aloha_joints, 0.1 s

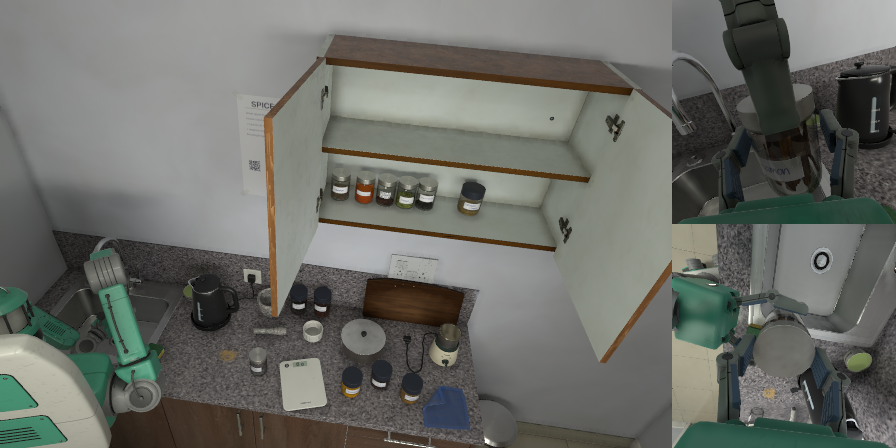R joints 148 -12 17 93 1 -53 130, 507 -103 1123, 0 0 -100, 94 -34 0, 67. L joints 102 -2 54 112 -6 85 128, 512 -106 1083, 89 -46 0, -46 -89 0, 80. Torso joints 381. Base. Camera -796 -640 2448, 78 -18 -60, -18 -98 6
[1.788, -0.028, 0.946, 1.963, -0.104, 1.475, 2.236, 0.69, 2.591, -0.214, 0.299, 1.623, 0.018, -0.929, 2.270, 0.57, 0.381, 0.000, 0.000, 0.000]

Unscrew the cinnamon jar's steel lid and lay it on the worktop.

[1.787, -0.028, 0.946, 1.963, -0.105, 1.476, 2.237, 0.69, 2.591, -0.214, 0.299, 1.622, 0.018, -0.932, 2.270, 0.44, 0.381, 0.000, 0.000, 0.000]
